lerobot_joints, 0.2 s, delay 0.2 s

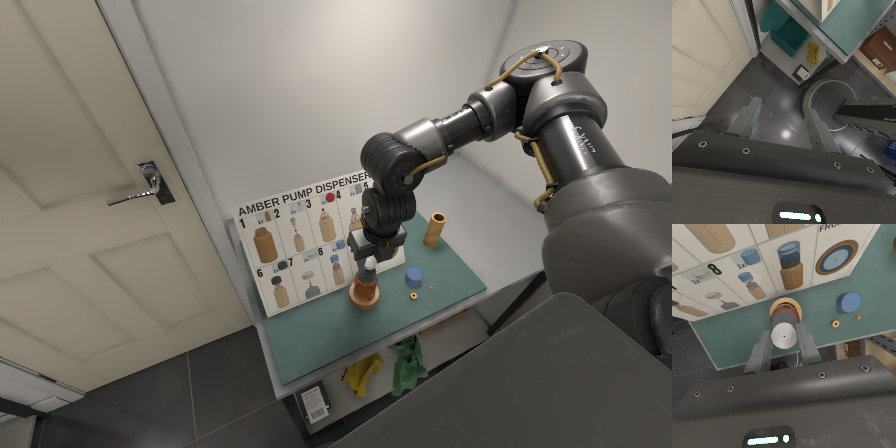R joints 100 44 -119 128 -68 -18 -2, 435 -297 184, 17 -2 -99, -12 -99 0, 33. L joints 122 67 -123 124 -53 13 -98, 457 326 315, 19 -42 -89, -92 -40 0, 62. Torso joints 839. Base. Head -29 47. Camera 120 -38 735, 60 -33 -73, -48 -88 0
{"right_j1.pos": 99.5, "right_j2.pos": 44.1, "right_j3.pos": -119.3, "right_j4.pos": 128.4, "right_j5.pos": -67.6, "right_j6.pos": -17.9, "right_j7.pos": -2.5, "right_grip.pos": 30, "left_j1.pos": 122.2, "left_j2.pos": 67.5, "left_j3.pos": -123.3, "left_j4.pos": 123.5, "left_j5.pos": -53.2, "left_j6.pos": 13.2, "left_j7.pos": -98.1, "left_grip.pos": 56, "t1.pos": 839.3, "forward.pos": 0.0, "left.pos": 0.0, "turn_left.pos": 0.0, "pan.pos": -28.6, "tilt.pos": 47.0}

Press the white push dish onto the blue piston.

{"right_j1.pos": 99.1, "right_j2.pos": 44.1, "right_j3.pos": -119.3, "right_j4.pos": 127.9, "right_j5.pos": -67.4, "right_j6.pos": -18.1, "right_j7.pos": -3.0, "right_grip.pos": 21, "left_j1.pos": 122.2, "left_j2.pos": 67.5, "left_j3.pos": -123.3, "left_j4.pos": 123.5, "left_j5.pos": -53.2, "left_j6.pos": 13.2, "left_j7.pos": -98.1, "left_grip.pos": 56, "t1.pos": 839.2, "forward.pos": 0.0, "left.pos": 0.0, "turn_left.pos": 0.0, "pan.pos": -28.6, "tilt.pos": 47.0}
